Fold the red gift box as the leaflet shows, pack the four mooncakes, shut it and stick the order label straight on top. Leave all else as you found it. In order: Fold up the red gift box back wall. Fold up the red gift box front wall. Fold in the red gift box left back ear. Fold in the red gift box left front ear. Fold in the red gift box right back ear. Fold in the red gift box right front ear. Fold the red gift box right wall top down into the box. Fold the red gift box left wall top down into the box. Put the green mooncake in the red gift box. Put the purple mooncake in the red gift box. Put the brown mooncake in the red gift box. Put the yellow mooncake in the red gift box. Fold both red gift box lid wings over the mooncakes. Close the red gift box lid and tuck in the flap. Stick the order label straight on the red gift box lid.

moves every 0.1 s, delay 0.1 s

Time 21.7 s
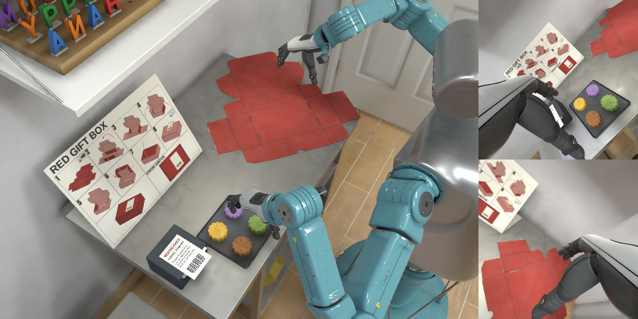C553 R540703484500600500424500564096t515488623i521606624m504606625e615672513 L509720374500600500576500435096t515512623i521394624m504394625e553719311

hold
R500501500
Re501499500 L500501500e502498499
Re501497500 Le505496498
Re502495500 Le506494497
R500501500e503493500 Le508492496
Re503493500 Le509491496
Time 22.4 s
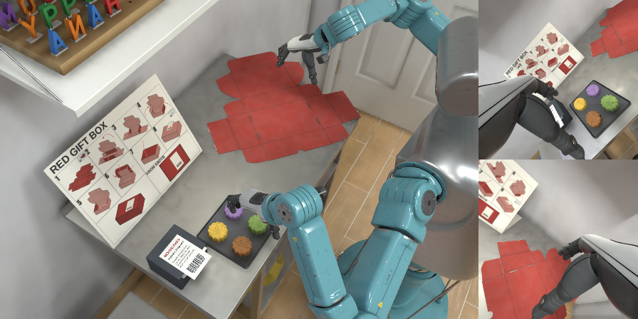C553 R540703484500600500424500565096t515488623i521606624m504606625e615670513 L509720374500600500576500435096t515512623i521394624m504394625e555718311

Re503491499 Le510488495
Re503492499 L500501500e510489495
Re503491499 Le510489496
Re503490499 Le511487496
Re504488498 Le512484495
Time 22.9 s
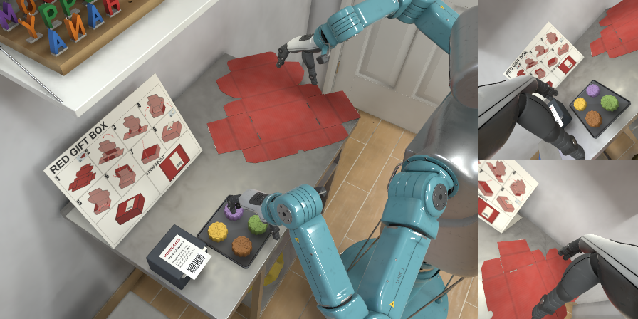C553 R540704484500600500424500565096t515488623i521606624m504606625e617666512 L509720374500600500576500435096t515512623i521394624m504394625e559712308

Re504488498 Le512483494
R500500500e503489498 L500500500e510484495
Re503490498 Le509486496
Re502491498 Le507488497
R500499500e502493499 Le506490498
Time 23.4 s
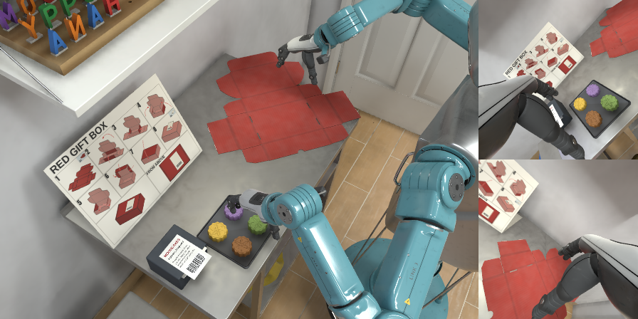C553 R540704484500600500424500564096t515488623i521606624m504606625e618660511 L509720374500600500576500435096t515512623i521394624m504394625e565703306

Re500495498 L500499500
L500498500
hold
hold
hold
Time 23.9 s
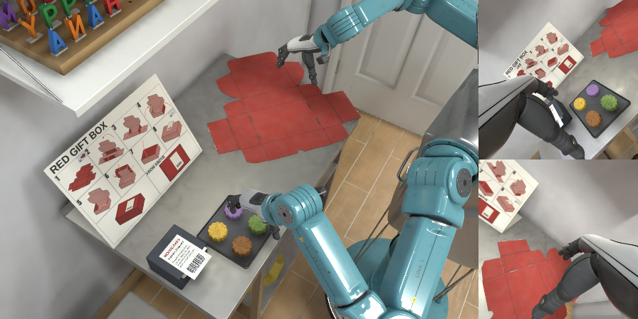C553 R540704484500600500424500565096t515488623i521606624m504606625e619658511 L509720374500600500576500435096t515512623i521394624m504394625e567700305

hold
hold
hold
B502495505
B508484517
B515471529
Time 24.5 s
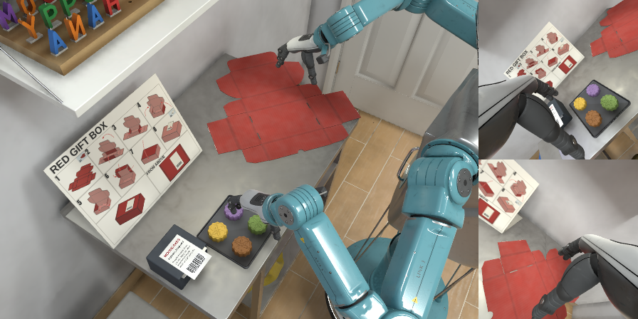C553 R539703484500600500422500563096t515488623i521606624m504606625e617658513 L510720373500600500578500437096t515512623i521394624m504394625e570700307

B518465535
B516468532
B510480520
hold
hold
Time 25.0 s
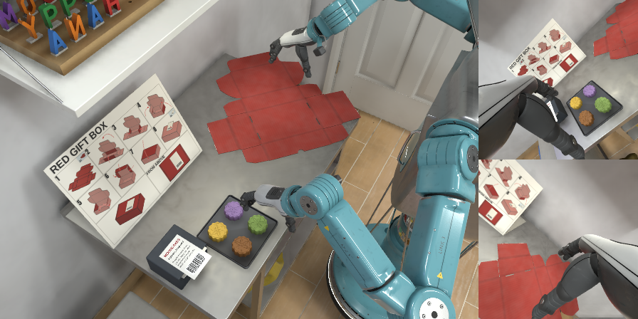C553 R535704490500600500417500555096t515488623i521606624m504606625e611658525 L517719377500600500583500445096t515512623i521394624m504394625e582700315

hold
hold
hold
hold
hold
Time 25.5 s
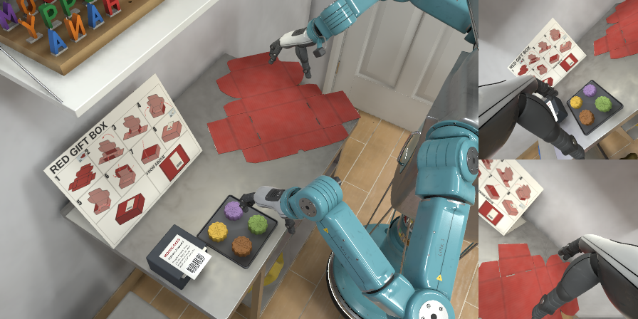C553 R535704489500600500417500556096t515488623i521606624m504606625e611658524 L517720376500600500583500444096t515512623i521394624m504394625e582700314

B500500496
B501500483
B502500465
B503500452
B503500448
